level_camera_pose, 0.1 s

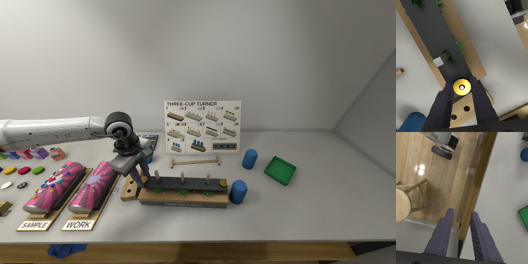R 379 246 52, 0 100 0, -12 0 99, 30. L -212 465 293, 0 100 0, -35 0 -94, 29. Base. Head 10 38. Camera 574, 0 61 79, 100 0 0
R595561263500600500488500599030 L447616323500600500465500406029 B500500500 E500500

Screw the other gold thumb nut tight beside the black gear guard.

L447616323500600500426500433000 E499500
